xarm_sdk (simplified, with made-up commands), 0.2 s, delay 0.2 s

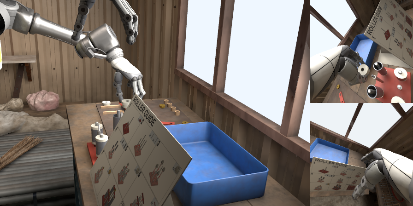R 596 -373 470, 0 0 -100, 100 -7 0, 104, tips 9 -10 133, 25 112 135, 7 113 135, -11 113 131. L 620 -44 205, -1 0 -100, -90 43 1, 34, tips 14 -25 134, 26 -75 136, 7 -75 136, -11 -46 60. Base. Camera 715 -1088 569, 0 94 -33, 100 1 4
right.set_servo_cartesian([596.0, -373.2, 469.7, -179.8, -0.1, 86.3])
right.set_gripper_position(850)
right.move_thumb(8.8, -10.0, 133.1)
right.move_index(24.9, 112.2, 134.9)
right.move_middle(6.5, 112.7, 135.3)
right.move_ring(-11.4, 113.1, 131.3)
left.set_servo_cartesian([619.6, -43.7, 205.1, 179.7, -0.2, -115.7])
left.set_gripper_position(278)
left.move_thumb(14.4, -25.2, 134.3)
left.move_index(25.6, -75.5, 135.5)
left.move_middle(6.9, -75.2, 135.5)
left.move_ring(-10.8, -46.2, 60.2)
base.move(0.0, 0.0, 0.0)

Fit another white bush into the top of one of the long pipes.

right.set_servo_cartesian([595.9, -373.1, 469.7, -179.8, -0.1, 86.3])
left.set_servo_cartesian([617.0, -96.0, 188.4, 180.1, 0.0, -115.7])
left.set_gripper_position(158)
left.move_thumb(15.4, -36.7, 131.9)
left.move_index(25.1, -70.5, 134.5)
left.move_middle(6.7, -68.7, 133.7)
left.move_ring(-10.7, -45.9, 60.5)
base.move(-0.1, 0.1, 0.0)
